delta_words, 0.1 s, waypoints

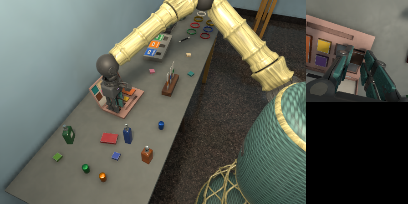R -174 749 663, 1 100 1, -45 1 -90, 27. Camera 795, 0 74 67, 100 0 0

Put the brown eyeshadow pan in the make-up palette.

R down 6 ccw 1 close 5
